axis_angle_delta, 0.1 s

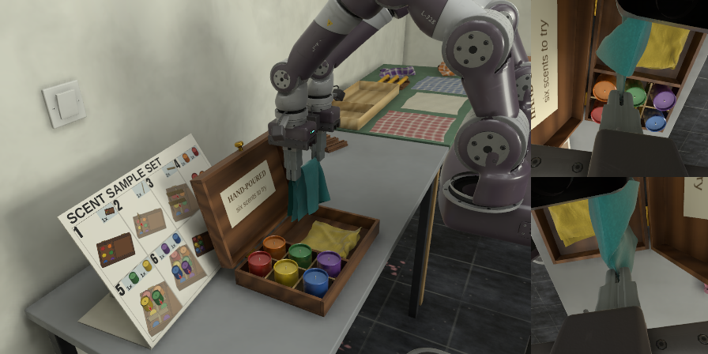R 444 61 205, 0 2 -100, 100 1 0, 3. L 444 190 211, 0 -1 -100, -100 0 0, 2. Base. Camera 19 969 650, 48 -75 -45, -86 -51 -6

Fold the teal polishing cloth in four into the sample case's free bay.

right position: 0.7 0.1 -0.7; rotation: -0.86 -0.20 -0.47 0.1; gripper: 0.1
left position: 0.8 0.0 -0.8; rotation: 0.88 -0.07 -0.48 0.1; gripper: 0.1
base: 0.0 0.0 0.0
